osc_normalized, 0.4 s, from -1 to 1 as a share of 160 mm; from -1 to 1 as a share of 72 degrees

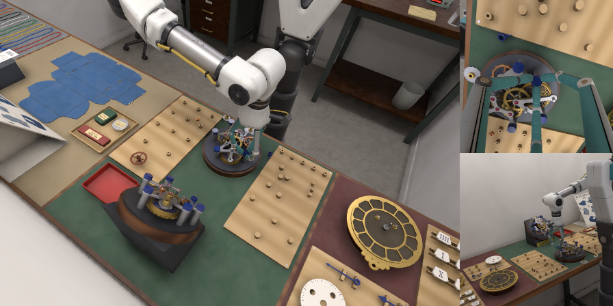R 367 24 937, -1 0 -100, 96 -28 -1, 14, tips 0 -13 198, 12 7 199, -11 7 199. Camera 827 175 1547, -56 -25 -79, -50 86 8

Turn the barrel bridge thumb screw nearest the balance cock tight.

[0.000, 0.000, 0.000, 0.000, 0.000, -0.608, 0.83, 0.000, -0.011, 0.009, 0.009, 0.002, 0.012, -0.006, 0.000, 0.006]
